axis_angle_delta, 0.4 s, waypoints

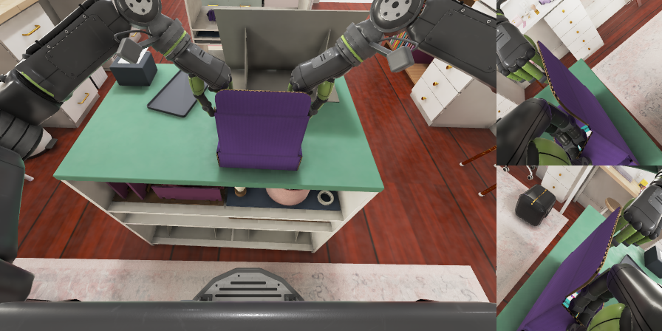R 460 -123 899, -3 0 -100, 1 100 0, 0, tips 14 38 124, 24 51 125, 6 51 124, -10 43 56, -22 42 51. L 469 74 900, -4 0 -100, 10 99 0, 0, tips 14 -39 124, 23 -55 125, 6 -51 124, -10 -43 55, -22 -42 50. Base. Head 0 55. Camera 95 0 1226, 57 0 -82, 0 -100 0

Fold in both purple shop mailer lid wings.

right position: 0.1 0.3 0.0; rotation: 0.00 0.10 0.99 5.5; thumb: 0.3 1.3 -0.5; index: -0.2 -0.7 -0.3; middle: 0.0 -0.4 -0.2; ring: 0.0 0.0 0.0; little: 0.1 0.0 0.1
left position: 0.1 -0.4 -0.1; rotation: 0.00 0.10 -0.99 5.5; thumb: 0.0 -1.2 -0.4; index: 0.0 0.6 -0.1; middle: 0.0 0.3 -0.1; ring: 0.0 0.0 0.0; little: 0.0 0.0 0.0
base: 0.0 0.0 0.0
head: 0.2 0.0
